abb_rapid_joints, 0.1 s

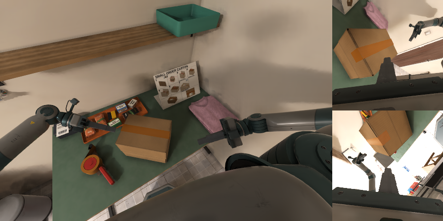R joints 86 97 -138 129 163 -33 -169, 283 -268 1104, 18 92 -36, -79 -8 -61, 0. L joints 50 46 -63 97 -57 71 -13, 501 105 1107, -34 -81 -47, -52 -26 81, 0. Torso joints 928. Base. Head -22 52. Camera 126 -30 1646, 57 -23 -79, -37 -93 0
T_ROB_R: MoveAbsJ [85.8,97.1,-137.9,129.4,163.0,-33.0,-169.4], vmax, fine, tool0;
T_ROB_R: g_MoveTo 0.0;
T_ROB_L: MoveAbsJ [49.9,46.3,-62.8,96.8,-56.6,70.7,-12.7], vmax, fine, tool0;
T_ROB_L: g_MoveTo 0.0;
Set_torso [928.1];
Set_base [0.0,0.0,0.0];
Set_head [-22.0,51.9];

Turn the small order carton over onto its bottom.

T_ROB_R: MoveAbsJ [85.7,97.5,-137.9,129.7,162.7,-33.0,-169.5], vmax, fine, tool0;
T_ROB_L: MoveAbsJ [49.8,46.6,-62.8,97.4,-56.7,70.4,-12.5], vmax, fine, tool0;
Set_base [44.9,1.6,0.8];
